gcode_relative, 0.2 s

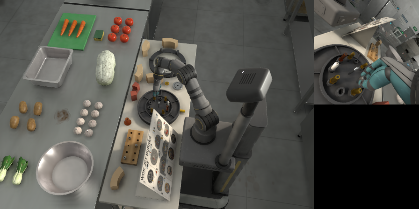R 370 -250 115, 0 1 -100, 21 98 1, 9, tips 12 26 105, 18 48 106, 4 48 105. Base. Camera 181 781 1560, 10 -55 -83, -99 -16 -1

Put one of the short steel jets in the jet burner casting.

G91 G1 X-4.9 Y-8.1 Z-21.5 A-0.1 B0.3 C-1.3 S0.0
